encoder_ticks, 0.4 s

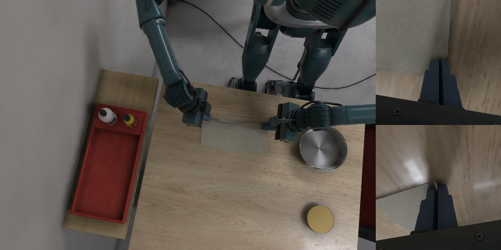R joints 14 79 -26 109 -83 70 -63, 376 -343 17, 7 41 -91, -99 14 -1, 2. L joints 86 4 -104 88 -89 51 -12, 396 -145 18, -3 -42 -91, -100 9 -1, 2. Torso joints 407. Base. Camera 581 -384 922, -19 -2 -98, -7 100 -1
2208,2947,1748,3292,1108,2842,1328,2,3022,2090,863,3049,1033,2629,1911,2,407,0,0,2048

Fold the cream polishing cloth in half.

2193,2962,1748,3300,1116,2829,1325,30,3025,2089,858,3063,1023,2629,1931,30,407,0,0,2048
